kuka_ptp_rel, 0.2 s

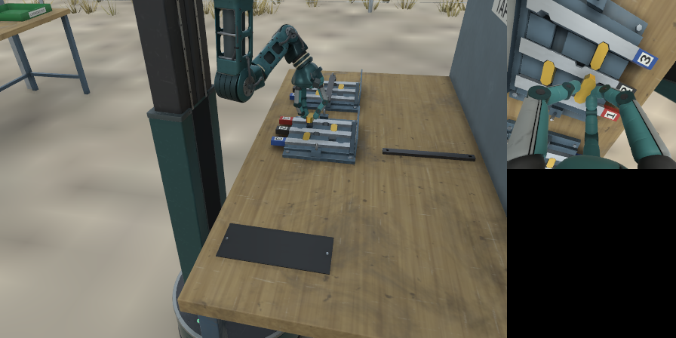R joints -75 -13 121 -44 -100 -118, 217 175 77, 5 -15 -99, -100 0 -5, 11, tips 0 -28 152, 6 3 151, -6 3 149. Torso joints 840. Base. Camera 457 -950 651, -30 77 -56, 94 33 -4

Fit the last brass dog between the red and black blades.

PTP_REL {A1 -1.25, A2 0.83, A3 -3.20, A4 1.17, A5 2.85, A6 -0.35}
GRIP(0.0)
SET_index({index_x 0.0, index_y 0.0, index_z 1.0})
